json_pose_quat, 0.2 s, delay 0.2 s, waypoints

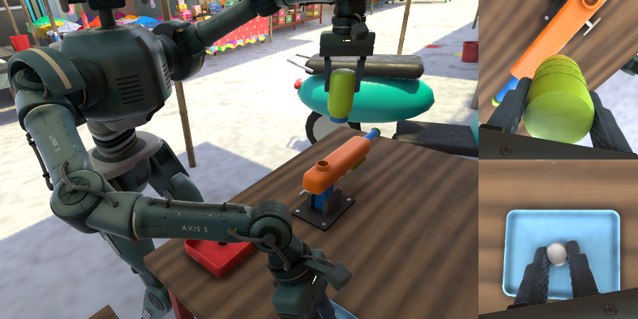R 697 -247 815, 49 -1 -87, -2 -100 1, 20. L 578 178 1079, 0 0 -100, -96 -27 0, 56. Base. Camera 752 -552 1313, -48 72 -50, 86 51 -7
{"right": {"position": [0.697, -0.247, 0.815], "rotation": [0.005, 0.968, -0.007, 0.252], "gripper": 0.020}, "left": {"position": [0.578, 0.178, 1.079], "rotation": [0.001, -0.798, 0.603, 0.002], "gripper": 0.056}, "base": [0.000, 0.000, 0.000]}

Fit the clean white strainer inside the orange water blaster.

{"right": {"position": [0.670, -0.186, 0.888], "rotation": [-0.007, 0.967, 0.048, 0.250], "gripper": 0.001}, "left": {"rotation": [0.001, -0.800, 0.599, 0.002], "gripper": 0.047}}
